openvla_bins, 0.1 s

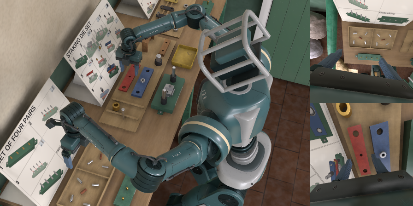R -116 -149 2124, -1 63 78, 94 27 -20, 58. L -256 166 1572, -2 63 77, 46 -68 57, 110. Base. Camera 1608, 2 -63 -77

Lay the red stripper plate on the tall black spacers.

128 130 130 128 128 128 135 128 128 128 128 128 128 255 128 128 128
